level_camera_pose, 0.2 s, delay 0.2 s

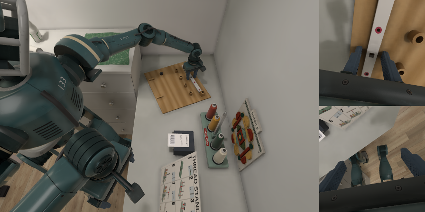R -123 484 104, 0 100 0, -41 0 -91, 110. L 177 837 809, 0 100 0, -94 0 -35, 39. Base. Camera 858, -3 82 57, 100 4 0
R469621276500600500459500409110 L544709452500600500406500465039 B500500500

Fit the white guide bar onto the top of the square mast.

L544709452500600500406500465015
